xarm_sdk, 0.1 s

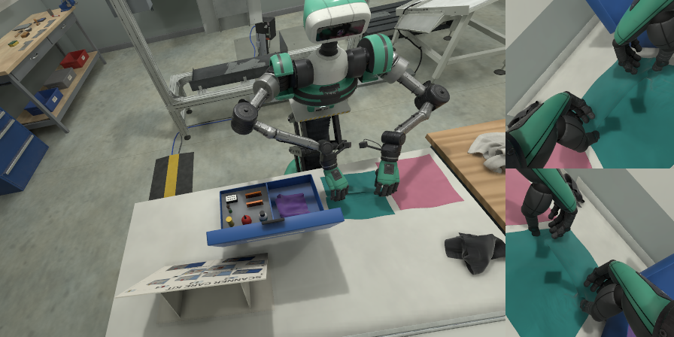R 481 -66 893, 1 -1 -100, 95 30 1, 24, tips 14 27 124, 23 67 127, 3 66 126, -13 67 123, -28 66 110. L 497 98 893, 0 0 -100, -94 34 0, 23, tips 15 -28 125, 21 -66 126, 4 -66 125, -12 -67 122, -28 -67 110. Base. Camera 974 -364 1781, -62 -4 -78, 12 98 -14
right.set_servo_cartesian([480.9, -66.0, 892.6, 179.6, 0.9, 107.6])
right.set_gripper_position(214)
right.move_thumb(14.1, 27.4, 124.4)
right.move_index(22.9, 67.1, 126.7)
right.move_middle(3.2, 66.0, 126.3)
right.move_ring(-12.6, 66.5, 122.6)
right.move_little(-27.8, 65.7, 109.6)
left.set_servo_cartesian([497.0, 97.7, 892.5, -179.9, 0.0, -110.0])
left.set_gripper_position(201)
left.move_thumb(15.0, -28.0, 124.5)
left.move_index(21.2, -66.0, 125.6)
left.move_middle(3.8, -65.5, 125.0)
left.move_ring(-12.4, -66.5, 122.4)
left.move_little(-28.0, -66.6, 109.6)
base.move(0.0, 0.0, 0.0)

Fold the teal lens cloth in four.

right.set_servo_cartesian([480.3, -66.6, 885.2, 179.6, 0.9, 107.6])
right.set_gripper_position(283)
right.move_thumb(14.1, 22.7, 123.5)
right.move_index(21.9, 71.1, 126.2)
right.move_middle(3.5, 69.1, 125.9)
right.move_ring(-12.6, 68.8, 121.9)
right.move_little(-27.8, 71.7, 109.6)
left.set_servo_cartesian([493.7, 97.2, 886.2, -179.9, 0.0, -110.0])
left.set_gripper_position(267)
left.move_thumb(14.9, -24.0, 124.7)
left.move_index(21.0, -69.3, 125.7)
left.move_middle(3.8, -69.2, 125.2)
left.move_ring(-12.4, -69.0, 121.8)
left.move_little(-27.0, -71.6, 109.6)
base.move(0.1, 0.0, 0.0)
